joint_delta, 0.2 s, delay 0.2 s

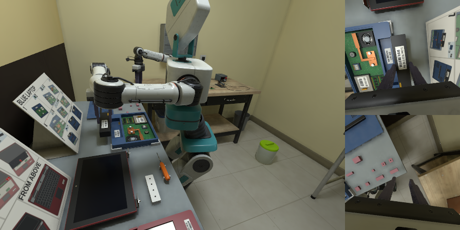R joints 94 86 -81 117 -83 102 -132, 350 -410 119, 0 0 -100, -28 -96 0, 47. L joints 96 31 -91 100 -85 91 -3, 452 112 82, 1 0 -100, 95 32 1, 47. Torso joints 281. Base. Camera 165 865 512, -8 -89 -45, -100 4 9

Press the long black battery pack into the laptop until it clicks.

L501503507599508499597490 B500500500
